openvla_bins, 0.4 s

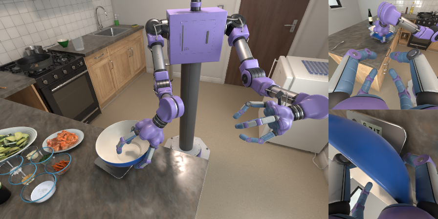R -137 188 749, -62 73 31, 40 62 -67, 110, tips 0 -65 179, 64 1 179, 0 65 179, -65 0 179. L 310 66 691, -93 28 24, -25 -96 16, 61, tips 0 40 179, 40 1 178, 0 -40 179, -40 0 178. Camera 1579, -4 -79 -61

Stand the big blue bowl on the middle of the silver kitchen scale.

108 125 133 128 123 125 144 128 128 128 129 127 128 128 128 128 128 128 128 128 128 128 128 128 128 79 128 128 128 128 128 128 128 128 128 128 128 128
